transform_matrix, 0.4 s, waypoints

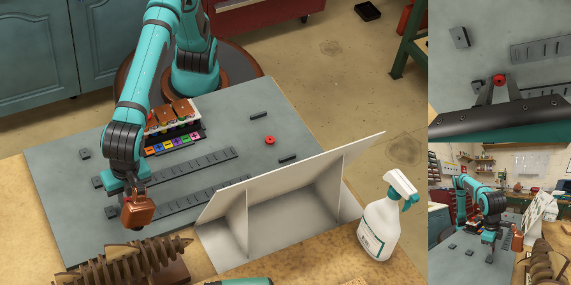R 815 -372 35, 0 0 -100, -22 98 0, 28. Base. Camera 1774 -478 1411, -61 20 -77, 26 96 5
matrix: -0.976 -0.219 0.004 0.815 -0.219 0.976 -0.001 -0.372 -0.003 -0.001 -1.000 0.035; gripper: 0.028
base: 0.000 0.000 0.000

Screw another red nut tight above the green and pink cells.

matrix: -0.970 -0.245 0.002 0.809 -0.245 0.970 0.002 -0.366 -0.002 0.002 -1.000 0.056; gripper: 0.000
